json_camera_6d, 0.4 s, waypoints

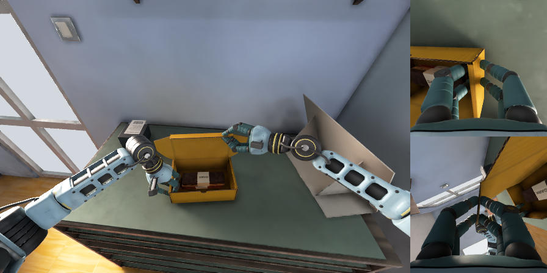R 77 -4 546, -84 -15 52, 1 95 30, 0, tips 19 -5 131, 19 8 131, -19 5 130, -19 -8 130. L -128 193 615, 26 72 65, -97 20 16, 4, tips 19 8 130, 19 -12 131, -19 -11 131, -19 9 130. Base. Head 0 42. Camera 1422, 0 -74 -67
{"right": {"position": [0.077, -0.004, 0.546], "rotation": [0.543, -0.261, 0.798, 0.013, 0.953, 0.303], "gripper": 0.000, "thumb": [0.019, -0.005, 0.131], "index": [0.019, 0.008, 0.131], "middle": [-0.019, 0.005, 0.130], "ring": [-0.019, -0.008, 0.130]}, "left": {"position": [-0.128, 0.193, 0.615], "rotation": [0.019, 0.669, -0.743, -0.967, 0.202, 0.157], "gripper": 0.004, "thumb": [0.019, 0.008, 0.130], "index": [0.019, -0.012, 0.131], "middle": [-0.019, -0.011, 0.131], "ring": [-0.019, 0.009, 0.130]}, "base": [0.000, 0.000, 0.000], "head": [0.002, 0.734]}

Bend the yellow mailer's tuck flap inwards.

{"right": {"position": [0.077, 0.005, 0.575], "rotation": [0.546, -0.627, 0.556, -0.002, 0.662, 0.749], "gripper": 0.000, "thumb": [0.019, 0.013, 0.120], "index": [0.019, -0.022, 0.113], "middle": [-0.019, -0.017, 0.115], "ring": [-0.019, 0.018, 0.114]}, "left": {"position": [-0.128, 0.193, 0.615], "rotation": [0.015, 0.669, -0.744, -0.966, 0.201, 0.161], "gripper": 0.000, "thumb": [0.019, -0.010, 0.122], "index": [0.019, 0.016, 0.114], "middle": [-0.019, 0.017, 0.114], "ring": [-0.019, -0.015, 0.116]}, "base": [0.000, 0.000, 0.000], "head": [0.004, 0.734]}
